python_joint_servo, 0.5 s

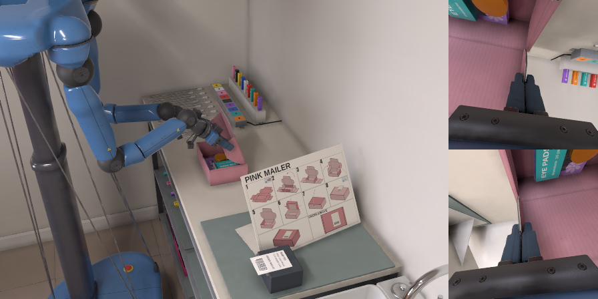R joints -25 4 104 -13 -63 17, 581 -34 173, 72 11 -69, -15 99 0, 7. L joints -15 -12 108 -32 -41 37, 542 174 152, 87 13 -48, -15 99 0, 6. Torso joints 842. Base. Camera 333 -1697 1238, 11 83 -54, 99 -15 -2
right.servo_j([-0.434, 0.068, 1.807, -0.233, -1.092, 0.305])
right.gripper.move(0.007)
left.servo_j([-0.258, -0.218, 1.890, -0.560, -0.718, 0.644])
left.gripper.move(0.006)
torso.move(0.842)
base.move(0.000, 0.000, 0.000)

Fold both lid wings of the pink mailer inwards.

right.servo_j([-0.506, -0.057, 1.773, -0.485, -0.794, 0.622])
right.gripper.move(0.004)
left.servo_j([-0.363, -0.254, 1.727, -1.191, -0.592, 1.347])
left.gripper.move(0.000)
